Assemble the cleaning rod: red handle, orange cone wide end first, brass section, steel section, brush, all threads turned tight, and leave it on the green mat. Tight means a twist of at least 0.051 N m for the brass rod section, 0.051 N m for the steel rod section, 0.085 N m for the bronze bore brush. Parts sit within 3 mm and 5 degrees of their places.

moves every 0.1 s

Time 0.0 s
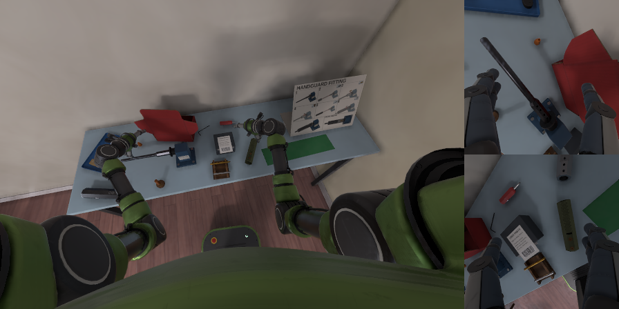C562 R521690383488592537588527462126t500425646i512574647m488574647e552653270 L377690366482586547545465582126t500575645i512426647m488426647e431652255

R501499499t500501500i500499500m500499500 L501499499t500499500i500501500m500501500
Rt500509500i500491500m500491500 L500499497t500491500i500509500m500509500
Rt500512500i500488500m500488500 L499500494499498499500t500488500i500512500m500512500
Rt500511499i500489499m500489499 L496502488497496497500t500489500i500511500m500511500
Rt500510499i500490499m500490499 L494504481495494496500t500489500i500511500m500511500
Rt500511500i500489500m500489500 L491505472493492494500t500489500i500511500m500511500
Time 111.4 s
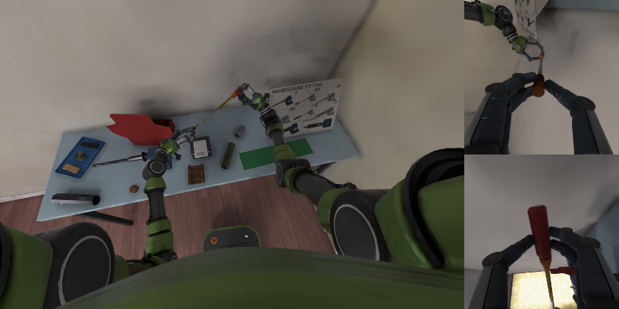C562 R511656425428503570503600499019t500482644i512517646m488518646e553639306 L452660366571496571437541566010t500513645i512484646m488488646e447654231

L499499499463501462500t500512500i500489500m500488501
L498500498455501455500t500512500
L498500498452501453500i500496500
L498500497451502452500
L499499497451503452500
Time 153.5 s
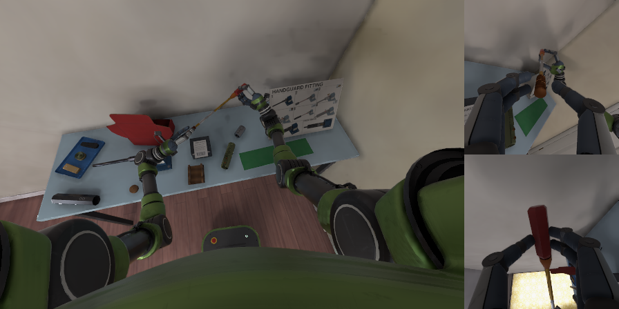C562 R511656424428503570503600499019t500482644i512518646m488518646e553639305 L452660366569497572546425452032t500525645i512476647m488476646e437653256

L500499498453503451500
L500499498453502451500
L500499498453502451500
L500499498453502451500
L500498498453502451500
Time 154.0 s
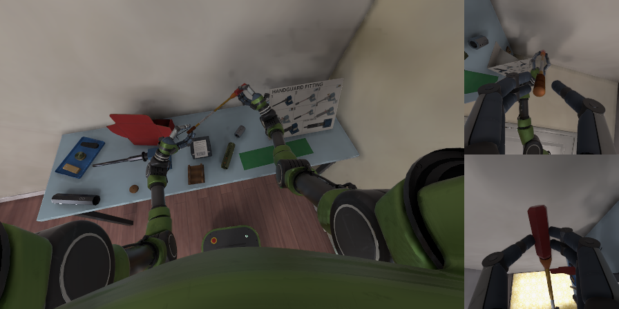C562 R511656425428503569503600499019t500482644i512518646m488518646e553639305 L452660366570497571484402511032t500525645i512476647m488476646e443655244

L500498499453502452500
L500499500455502454500t500496500i500504500m500504500
L501499500460501459500t500495500i500505500m500505500
L500499500467500466500i500505500
L499498500479499478500t500495500i500505500m500505500
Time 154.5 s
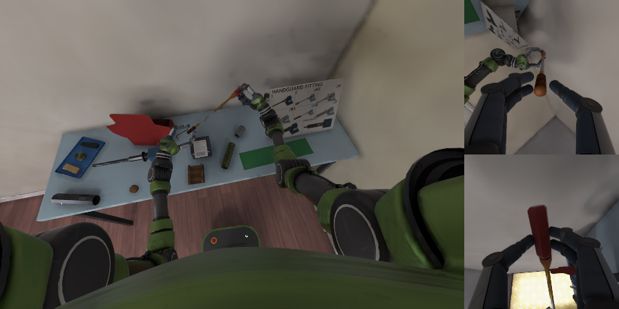C562 R511656425428503569503600499019t500482644i512518646m488518646e553639305 L452660366571496571433464565024t500521645i512480647m488480646e446655233

Lt500495500i500505500m500505500
Lt500495500i500505500m500505500
Lt500495500i500505500m500505500
Lt500495500i500505500m500505500
Lt500495500i500505500m500505500
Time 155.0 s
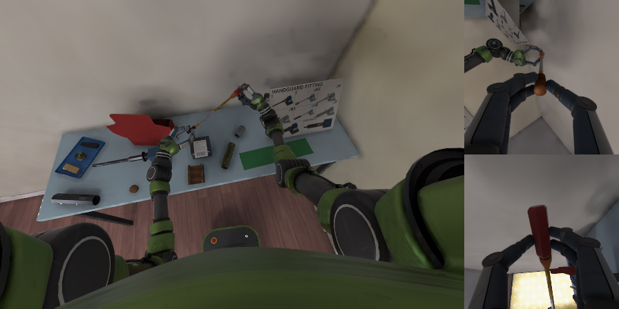C562 R511656425428503570503600499019t500482644i512518646m488518646e553639305 L452660367570496572430476567010t500514646i512486647m488487647e446654231

L500500499503500504500t500501500i500500499m500505500
L500500499509500509500i500500499m500505500
L501499499516500517500m500505500
L501499499523499523500t500498499i500502499m500501499
L500498500528498528500t500492497i500506498m500504498
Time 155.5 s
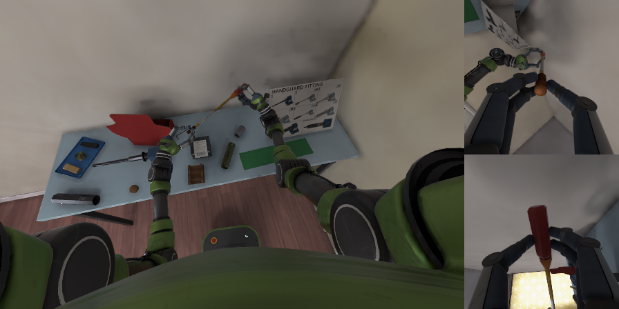C562 R511656425428503570503600499019t500482644i512518646m488518646e553639305 L452660366570497571434460563009t500515646i512486647m488493647e446655233

L499498500531498530500t500487495i500509497m500506497
L499498499531498531500t500486494i500512496m500509496
L499498499531498531500i500512495
L500499498531498531500i500513495
L500499498531498531500m500506497
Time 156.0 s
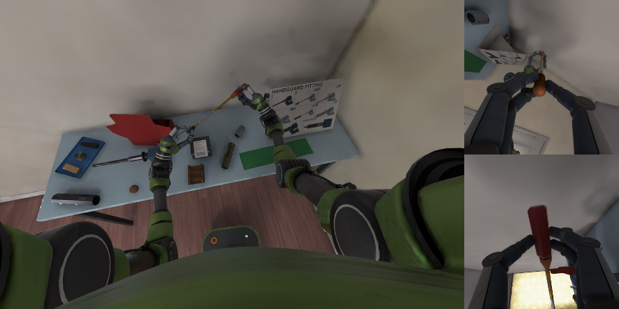C562 R511656425428503569503600499019t500482644i512518646m488519646e553639305 L452660367570497572462413533003t500511644i512486646m488496645e444655241

L501499498531498531500t500486494i500514495m500507497
Rt500525488i500476489m500473487 L500499498531499531500t500484493i500516494m500509496
L501499498527499527500t500483491i500518492m500510495
L500499499492500491500t500483492
L500499499482501482500i500519492m500508496
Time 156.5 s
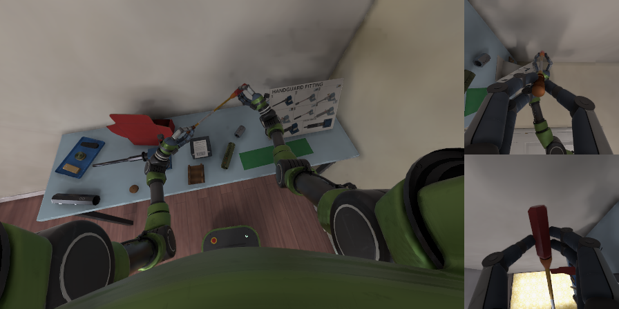C562 R511656425428503570502600499019t500483644i512518646m488519646e553639305 L452660367569496572499400496001t500510644i512486646m488498644e441654248

L500499497
hold
hold
L500500499503500503500t500486494i500517493m500507497
L500500499506500506500t500489495i500514494m500504498
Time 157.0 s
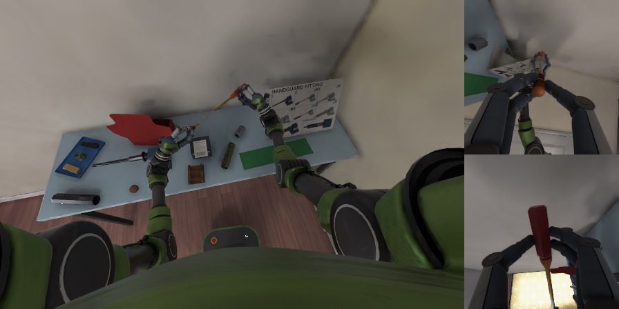C562 R511656425428503570503600499019t500483644i512518646m488519646e553639305 L452660367569497572486401509002t500510644i512487646m488497645e442654246

L500499499509499509500
L500499498510499509500
L500499498510499509500
L500499498509500509500
L500499498509500510500t500488495i500516493
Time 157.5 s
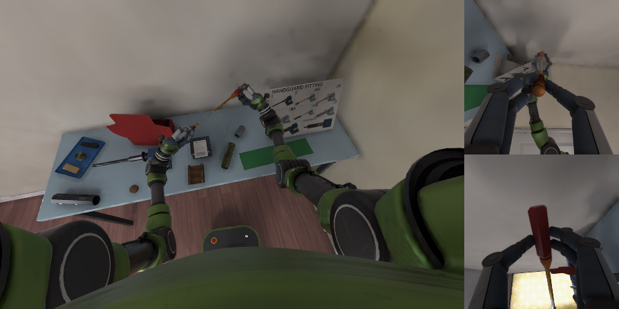C562 R511656425428503570503600499019t500483644i512518646m488519646e553639305 L452660367569496573498400496002t500510644i512486646m488497645e441654248

L500499498509500510500t500486494i500518493m500505498
L500499499510500510500t500485492i500519491m500506497
L500499499509500509500t500484492i500520491m500507497
L500499498508500508500m500506497
Rt500524489i500475488m500472486 L500499499500500499500i500521491
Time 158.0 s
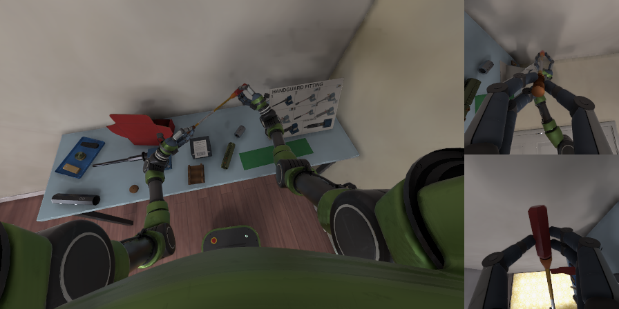C562 R511656425428503570502600499019t500483644i512518646m488519646e553639305 L452660366569497572512402484001t500510644i512486646m488498644e440654251

L500499499497500497500
hold
hold
hold
Lt500487494i500518492m500504498
Lt500494498i500508497m500502499
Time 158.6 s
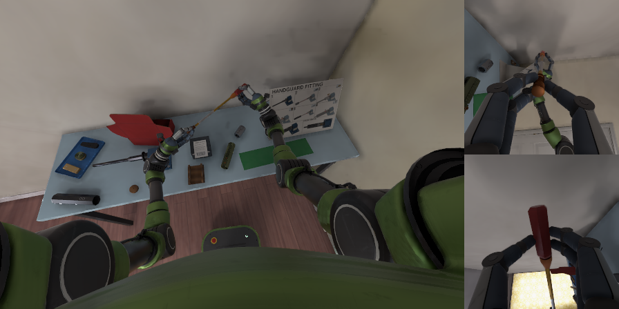C562 R511656425428503570502600499019t500483644i512518646m488519646e553639305 L452660367569497572510402486001t500510644i512486646m488498644e440654251

Lt500501500i500499500m500499500
Lt500502500i500498500m500498500
Lt500503500i500498500m500497500
Lt500504500i500497500m500495500
Lt500511501i500491500m500481502
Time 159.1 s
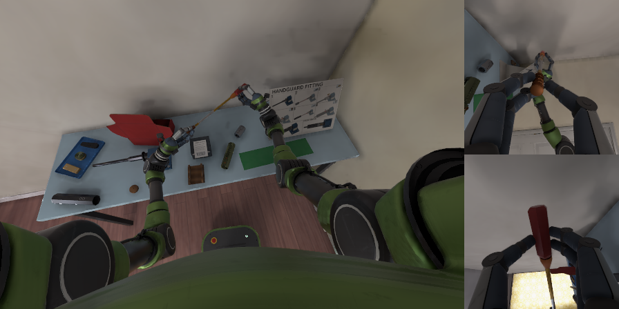C562 R511656425428503570503600499019t500483644i512518646m488519646e553639305 L452660367569497572511402485010t500515644i512481647m488494644e440654251

Lt500510501i500489500m500477502
Lt500508501i500491499m500476502
Rt500523490 Li500494499m500482501
Lt500502500i500501499m500496500
Li500505500m500504500
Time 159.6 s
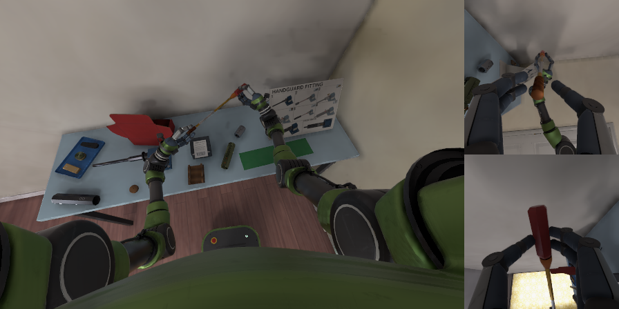C562 R511656425428503570503600499019t500482644i512518646m488519646e553639305 L452660367569497572511402485037t500524645i512471646m488470646e440654251

L500499498t500501500m500507500
L498499496
L495499493
L491500489
L487500485
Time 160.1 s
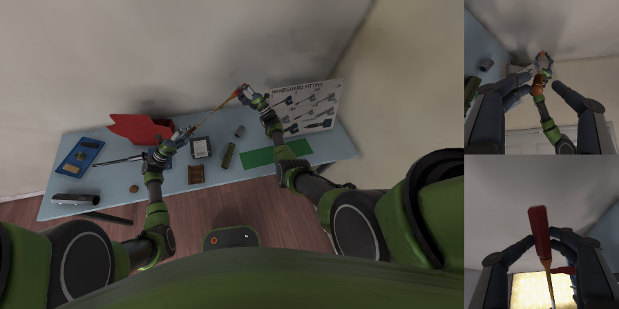C562 R511656425428503569503600499019t500482644i512518646m488519646e553639305 L450660364569497572511402485032t500525645i512475646m488476646e440654250

R503499497500501501500 L484500482
R508501496 L483500481
R517504493499503501500 L484500482
R527507490498505500500 L487500485
R539511485497507500500 L492499490
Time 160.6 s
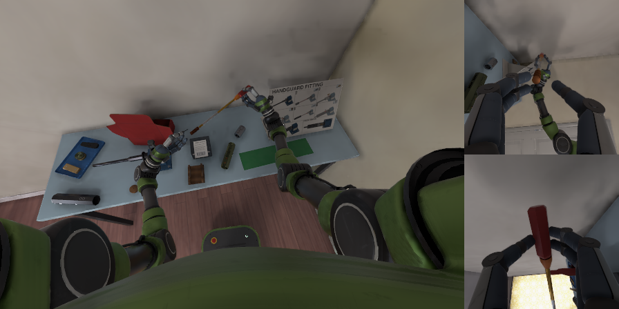C562 R518658423431504572503600497019t500482644i512518646m488519646e555641302 L444660358569497572511402485032t500525645i512476646m488476646e441654246

R549515481496509500500 L496499493
R556517478496510500500 L498499496
R559518476496511500500
R560519474496511499500
R559520473496511499500
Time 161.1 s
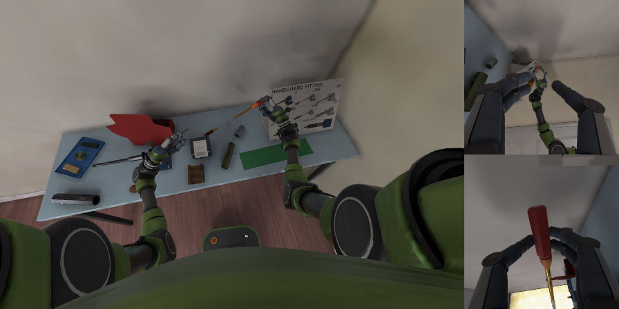C562 R539665415442508581504600492019t500482644i512518646m488519646e560648288 L443660357569497572511402485032t500525645i512476646m488476646e441654246

R559520472495511498500
R559520472495511498500
R559520472495511498500
R559520472496511499500
R559519472496512499500
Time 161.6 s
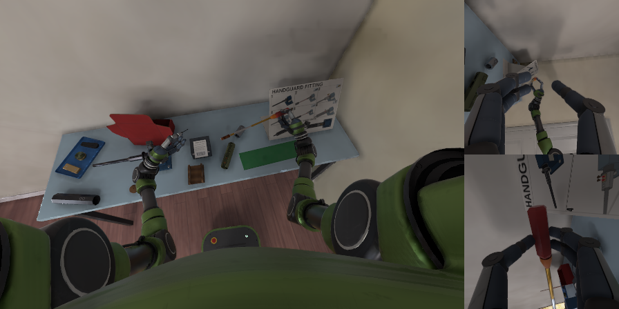C562 R568675403457516589505599484019t500482644i512518646m488519646e563651276 L443660357569497572511402485032t500525645i512476646m488476646e441654246

R559519473496512499500
R559519473495512498500
R559519473495511498500
R556519474494511498500
R552520475493510498500
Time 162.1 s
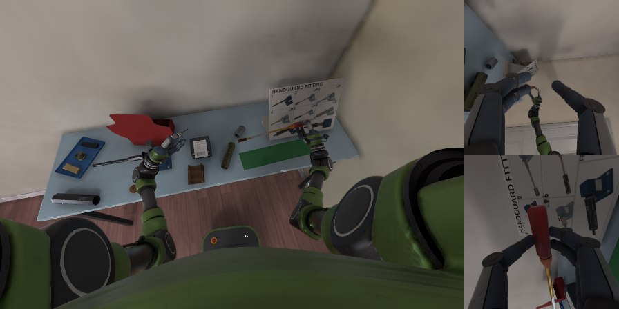C562 R592683393472523593506597478019t500482644i512518646m488519646e565652270 L443660357569497572511402485032t500525645i512476646m488476646e441654246

R544520479491509498500
R535520483488507497500
R523520488484505497500
R513521493481503497500
R506521496479502497500
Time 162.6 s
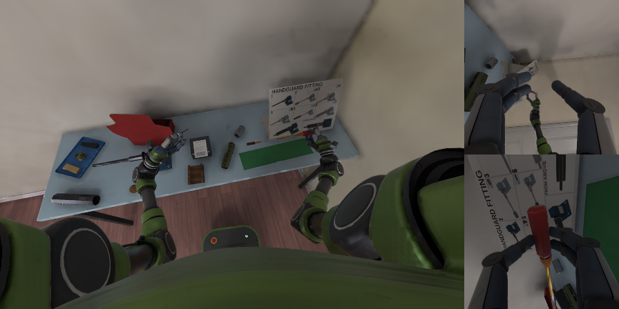C562 R606695386483545588508589456019t500482644i512518646m488519646e566653268 L442660357569497572511402485032t500525645i512476646m488476646e441654246

R502521499478501496500
R500521500477500496500
R500521500476500496500
R501521500476500497500
R500521500476500497500
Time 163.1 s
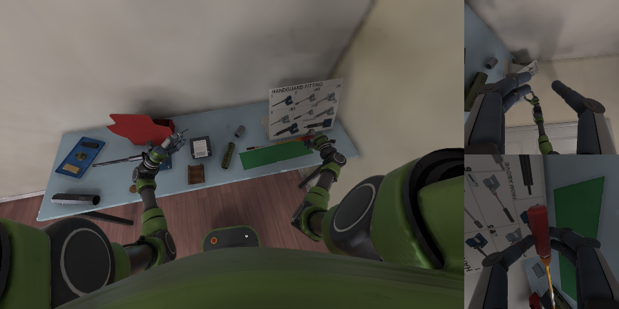C562 R607705386487573567514568428019t500482644i512517646m488518646e566653269 L443660357569497572511402485032t500525645i512476646m488476646e441654246

R500522501477501496500
R500522501477501496500
R499522501477500496500
R499522500476500497500
R500521500478500497500
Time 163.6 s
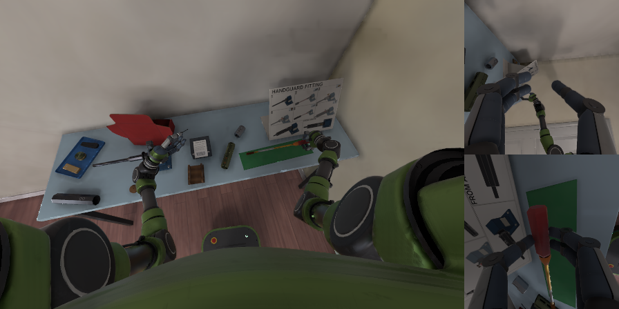C562 R607716386493592538517539409019t500481645i512517645m488518646e569650277 L443660357569497572511402485032t500525645i512476646m488476646e441654246

R500521500481500497500
R500520500485500498500
R499519500489500499500
R499517499493500499500
R499516499496500500500
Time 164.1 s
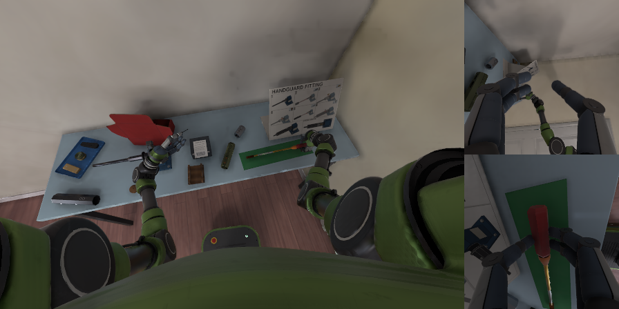C562 R607726386496598520518520404019t500481645i512517645m488518646e572647286 L443660357569497572511402485032t500525645i512476646m488476646e441654246

R499515499
R499514499
R499513499
R500511498
R500508499
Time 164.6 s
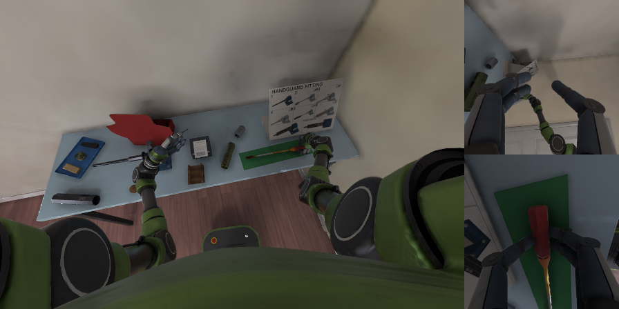C562 R607732386496598519518519404019t500481645i512517645m488517646e574645289 L443660357569497572511402485032t500525645i512476646m488476646e441654246

R500505499t500526488
hold
hold
hold
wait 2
R499499499
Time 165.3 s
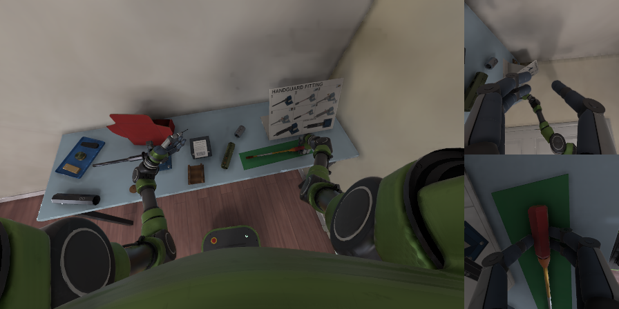C562 R607733387496598519518520404019t500481645i512517645m488517646e575645290 L443660357569497572511402485032t500525645i512476646m488476646e441654246

R498500499
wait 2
R499500499500500499500t500516494i500486495m500483493
Rt500503499i500497499m500497499
Rt500499500i500501500m500501500
Rt500498500i500502500m500502500
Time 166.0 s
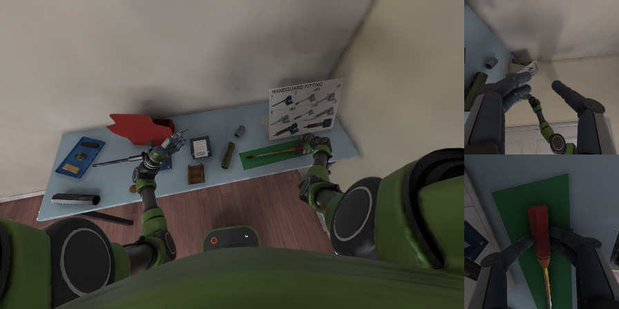C562 R607733387497598519518519404023t500479645i512519646m488519646e574645290 L443660357569497572511402485032t500525645i512476646m488476646e441654246

Rt500497500i500503500m500503500
Rt500494500i500506500m500507500
R499499499t500493500i500510500m500510500
Ri500508501m500507501
Ri500504501
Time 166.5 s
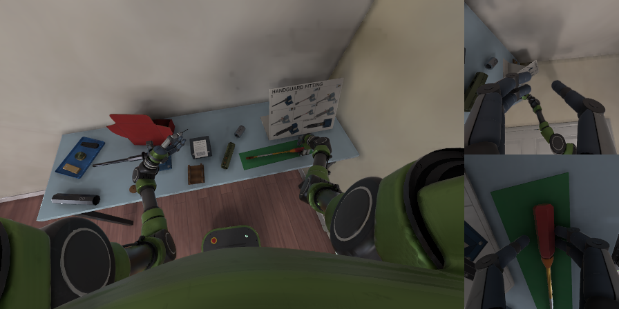C562 R606734386497598519518519404040t500471645i512529646m488529646e574645290 L443660357569497572511402485032t500525645i512476646m488476646e441654246

Rt500498500
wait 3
R500499499
Rt500500501
R500498499
R500495498
R500491498
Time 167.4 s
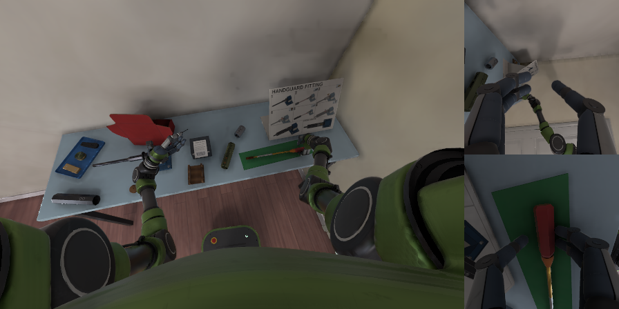C562 R607733386497598519518519404042t500470646i512529647m488529647e574645290 L443660357569497572511402485032t500525645i512476646m488476646e441654246

R500487497
R500482497
R499477496
R499471495
R500466494
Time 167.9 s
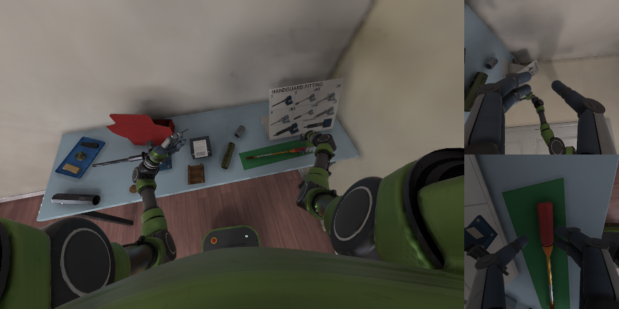C562 R607724385497598519518519404042t500470646i512529647m488529647e572647285 L443660357569497572511402485032t500525645i512476646m488476646e441654246

R501463492
R502461491501500500500
R502462490
R502466490
R502474492500501500500
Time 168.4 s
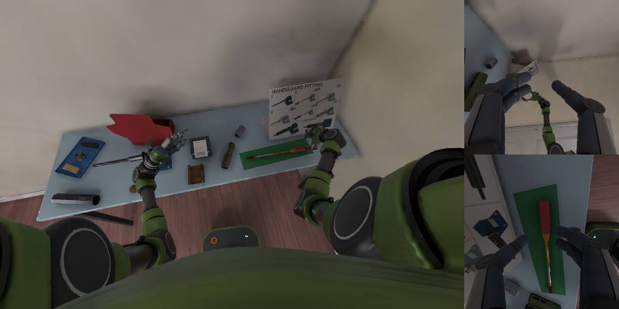C562 R608708382497598520518520404042t500470646i512529647m488529647e569650279 L443660357569497572511402485032t500525645i512476646m488476646e441654246

R501483494
R500491497
hold
hold
hold
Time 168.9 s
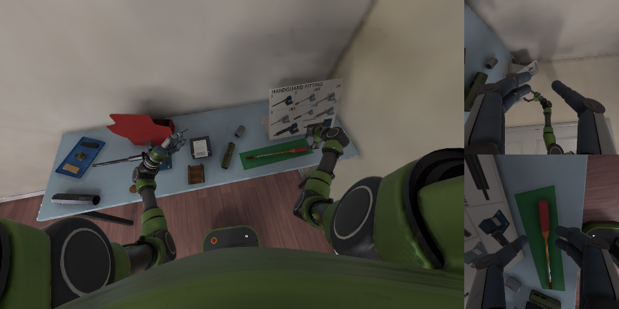C562 R608705381497598520517520404042t500470646i512529647m488529647e569650278 L443660357569497572511402485032t500525645i512476646m488476646e441654246

hold
hold
hold
hold
hold
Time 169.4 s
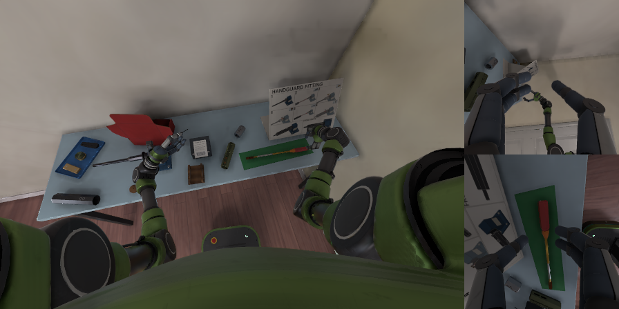C562 R608705381497598520517520404042t500470646i512529647m488529647e569650278 L443660357569497572511402485032t500525645i512476646m488476646e441654246

done
